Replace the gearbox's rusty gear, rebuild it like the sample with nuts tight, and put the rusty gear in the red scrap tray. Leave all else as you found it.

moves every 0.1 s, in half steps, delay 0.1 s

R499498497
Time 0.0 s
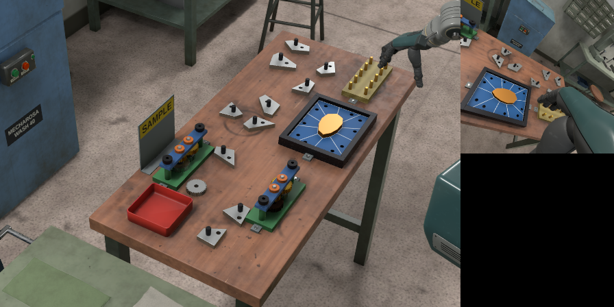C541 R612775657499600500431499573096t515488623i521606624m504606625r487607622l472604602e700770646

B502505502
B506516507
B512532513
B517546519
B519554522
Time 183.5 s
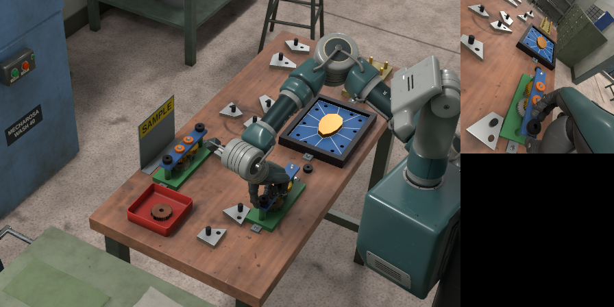C541 R524815581500600500556500583032t515523624i524570626m507571626r490540566l478540559e562739614

R501500498499380502500
R502498497499380502500
R503498499499382502500e571486552
R503498499501382503500
R501500498499382502500
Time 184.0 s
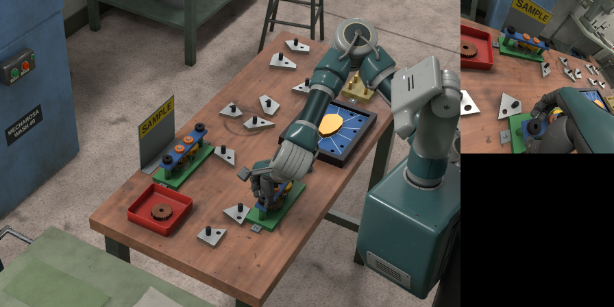C541 R524815581500600500458500591032t515523624i524570626m507571626r490540566l479539560e574733623

R501500498499382502500e609516567
R501500498498384503500
R501498498498390503500t500501501i500497500m500498500e601514544
R500500500498402503500t500506501i500493500m500494500
R497498501498416503500t500507500
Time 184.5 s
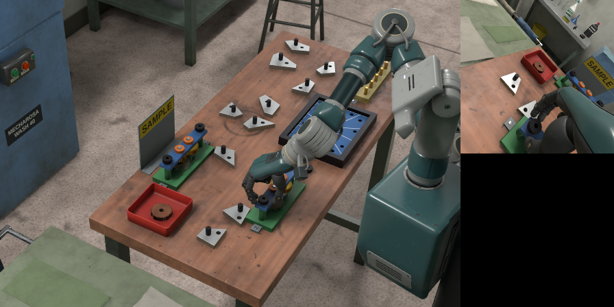C541 R524815581500600501400500503030t515524625i524569626m507570626r490540566l479539560e602736638

R496498500496446502500t500506500m500494500
Rt500502499i500497499m500499499
R499500497501520498500t501506498i499495498m500498498r500500498l500501499
R502502497502554497500r500500497l500500497
R500500496501582498500i499496499m500498499e454500488
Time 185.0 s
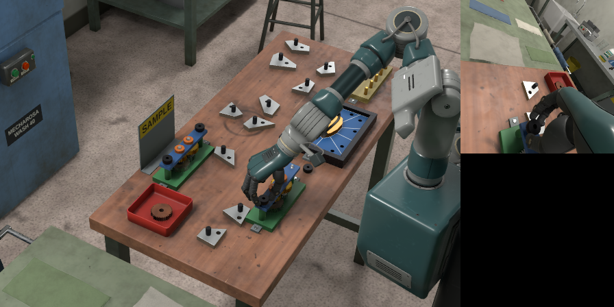C541 R524815582500600500403500476021t515529624i524564626m506565625r490540566l479539559e605735639

R499498497501600498500t501503500m500498500r500500497l500500497
R498498496503610499500t501504500r500500497
R498500496504616498500t501505499l500501498e390482442
R499500497504620498500m500498499r500501498
R499500497504622498500t501506498l500501499
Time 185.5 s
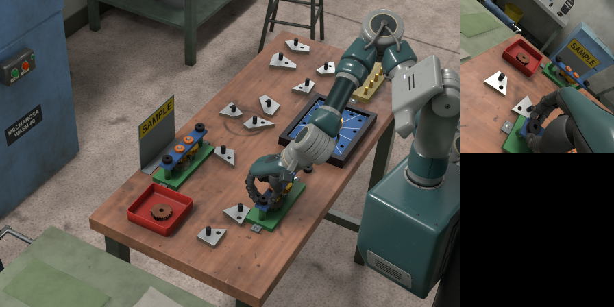C541 R524815581500600499418500557020t515529625i524564625m507565625r490540561l479540555e587734631

R499500497502620497500l500501499
R499500497502620497500e426512444
R501500498502620497500
R499498497502622497500
R499500497501622498500
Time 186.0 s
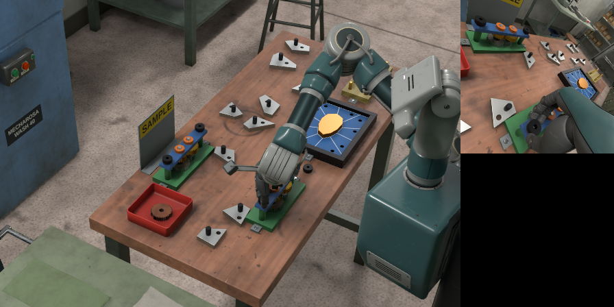C541 R524815581500600500507500600020t514529624i524564625m507565625r490541560l478541554e566735617

R501500498501620498500
R501498498501618498500e488526500
R501500498499618497500
R501500498501620498500
R501500498501620498500e521514528
